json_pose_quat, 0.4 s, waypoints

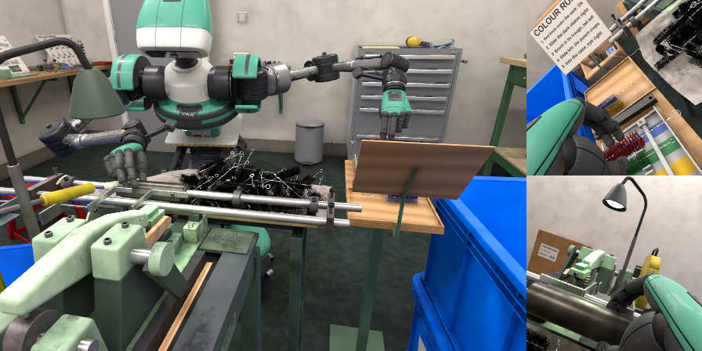R 638 14 765, 60 37 -71, 78 -7 63, 42, tips 16 20 124, 24 73 125, 7 79 125, -10 41 61, -21 40 55. L 359 619 806, -1 0 -100, -99 10 1, 19, tips 15 -31 124, 24 -65 126, 6 -65 125, -10 -43 56, -22 -42 51. Base. Camera 1318 376 1092, -92 -10 -39, -10 99 -1
{"right": {"position": [0.638, 0.014, 0.765], "rotation": [0.101, 0.633, 0.673, 0.369], "gripper": 0.042, "thumb": [0.016, 0.020, 0.124], "index": [0.024, 0.073, 0.125], "middle": [0.007, 0.079, 0.125], "ring": [-0.010, 0.041, 0.061], "little": [-0.021, 0.040, 0.055]}, "left": {"position": [0.359, 0.619, 0.806], "rotation": [0.002, 0.671, -0.742, -0.002], "gripper": 0.019, "thumb": [0.015, -0.031, 0.124], "index": [0.024, -0.065, 0.126], "middle": [0.006, -0.065, 0.125], "ring": [-0.010, -0.043, 0.056], "little": [-0.022, -0.042, 0.051]}, "base": [0.000, 0.000, 0.000]}

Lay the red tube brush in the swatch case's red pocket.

{"right": {"position": [0.640, 0.013, 0.762], "rotation": [0.098, 0.637, 0.672, 0.365], "gripper": 0.027, "thumb": [0.016, 0.026, 0.123], "index": [0.023, 0.071, 0.124], "middle": [0.007, 0.077, 0.125]}, "left": {"position": [0.305, 0.653, 0.770], "rotation": [0.005, 0.671, -0.741, -0.003], "gripper": 0.004, "thumb": [0.016, -0.041, 0.121], "index": [0.023, -0.059, 0.124], "middle": [0.006, -0.060, 0.124], "little": [-0.021, -0.042, 0.051]}}
